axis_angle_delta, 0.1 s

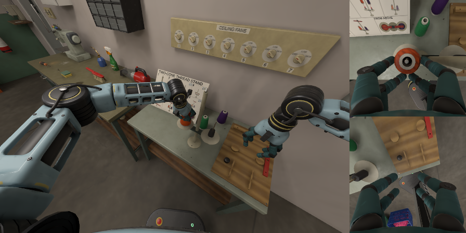R 376 -287 267, 0 0 -100, -77 -64 0, 39, tips 19 -27 131, 19 28 131, -19 27 131, -19 -27 131. L 561 -13 219, 32 -19 -93, -50 -86 0, 46, tips 19 31 131, 19 -32 131, -19 -10 126, -19 9 126. Base. Camera 133 5 675, 68 6 -73, 8 -100 0

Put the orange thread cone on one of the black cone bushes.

right position: 0.0 0.0 0.0; gripper: 3.9; thumb: 0.0 0.0 0.0; index: 0.0 0.0 0.0; middle: 0.0 0.0 0.0; ring: 0.0 0.0 0.0
left position: 0.0 0.0 0.0; gripper: 5.3; thumb: 0.0 0.4 0.0; index: 0.0 -0.5 0.0; middle: 0.0 -0.6 0.1; ring: 0.0 0.6 0.1
base: 0.0 0.0 0.0
